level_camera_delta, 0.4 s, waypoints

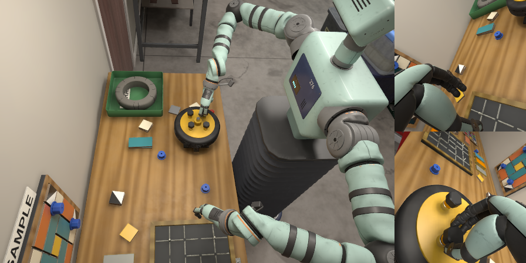R 115 891 711, 2 100 1, -43 2 -90, 21, tips 11 22 104, 20 56 106, 5 56 105. L 108 796 218, 1 100 0, 86 -1 -51, 47, tips 13 -9 105, 20 -69 106, 6 -69 105. Base. Camera 1898, 7 83 56, 100 -9 0

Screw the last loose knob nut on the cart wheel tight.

R500500500500601502485t503513497i499491497m501495498 L501499501500500500501t500500500i500500500m500501500 B500500500
